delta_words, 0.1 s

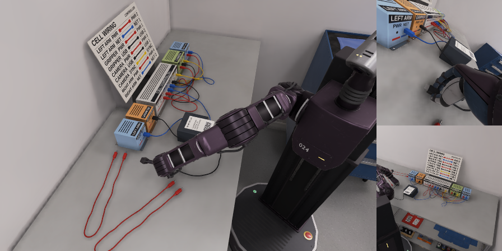R -71 804 522, -13 99 6, 40 0 92, 12, tips 12 25 105, 20 50 106, 6 51 105, -8 34 51, -17 34 46. Base. Camera 831, 0 73 68, 100 0 0

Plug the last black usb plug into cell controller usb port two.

R left 11 up 33 away 25 cw 6 close 12t501514496i499492497m500494497r500500498l500500498 B500500500
